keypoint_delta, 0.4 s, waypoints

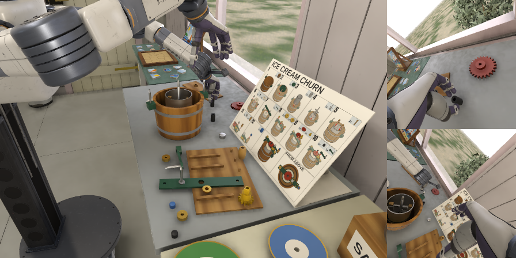R 37 229 743, 0 100 0, 68 0 74, 96, tips 15 -12 123, 21 106 124, 4 106 125, -13 107 122, -28 104 102. L 89 530 1109, 0 100 0, -46 0 -89, 23, tips 15 -28 124, 24 -67 125, 6 -66 125, -10 -40 66, -21 -39 60. Base. Camera 1341, 0 53 85, 100 0 0

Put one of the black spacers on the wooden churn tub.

R500500500t500500500i500500500r500500500 L500512500505500510495500490t500494500i500504500m500506500r500500499l501501500 B500500500
